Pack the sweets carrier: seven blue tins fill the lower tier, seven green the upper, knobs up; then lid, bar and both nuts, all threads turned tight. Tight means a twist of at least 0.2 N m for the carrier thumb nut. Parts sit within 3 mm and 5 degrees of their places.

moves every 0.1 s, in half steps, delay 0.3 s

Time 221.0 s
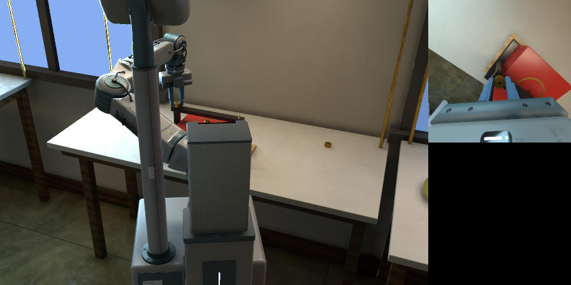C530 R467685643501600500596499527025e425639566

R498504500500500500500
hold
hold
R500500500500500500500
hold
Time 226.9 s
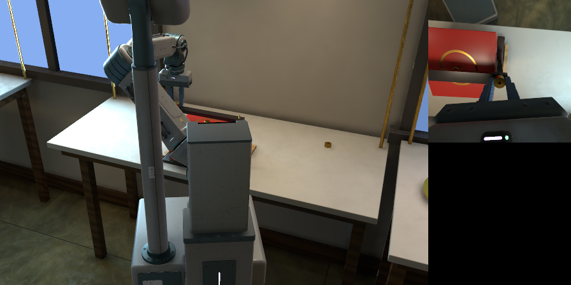C530 R467685643501600501406500533025e437615560

R502502500500608498500e477540510
R502502500500608500500
R502502500500602500500e481536510
R502502500498578500500
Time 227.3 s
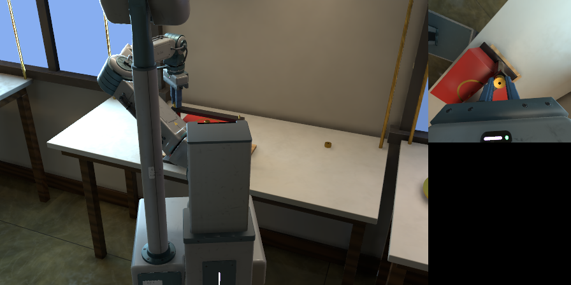C530 R467685643500600501459500591025e432624562

R502502500498552498500
R502502500500538498500
R502502500500536500500
R500502500500536500500e494516503
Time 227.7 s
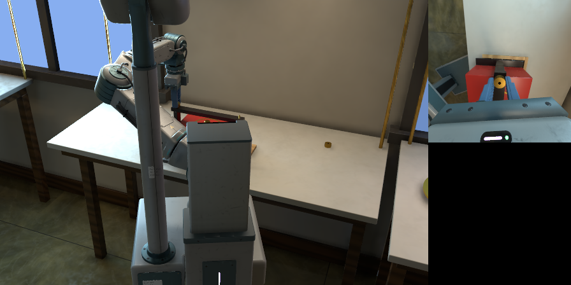C530 R467685643500600501529499596025e428631564

R500502500500540500500
R502502500500564500500
R502502500500592500500e489532509
R502502498500606498500
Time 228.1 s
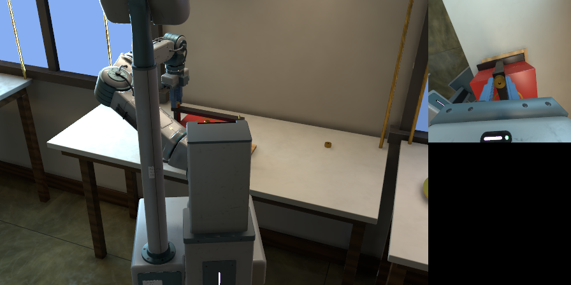C530 R467685643501600500555499583025e427633564

R502502498500600498500e491532509
R502502498500562500500
R500502498498522500500
hold
